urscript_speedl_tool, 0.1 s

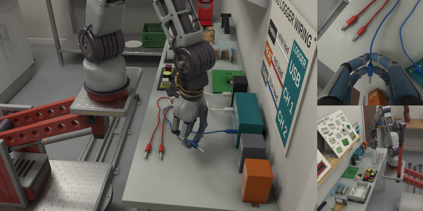R 71 564 680, -3 100 3, 73 0 68, 0, tips 18 -4 147, 18 7 147, -18 12 146, -18 -12 146. Base. Camera 644, -1 55 83, 100 2 0

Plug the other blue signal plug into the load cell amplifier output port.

speedl(in_tool([-0.108, 0.030, 0.026, 0.07, 0.01, -1.39]), a=5)
rq_move(255)
set_thumb([0.000, 0.000, 0.000])
set_index([0.000, 0.000, 0.000])
set_middle([0.000, 0.000, 0.000])
set_ring([0.000, 0.000, 0.000])
set_base([0.000, 0.000, 0.00])
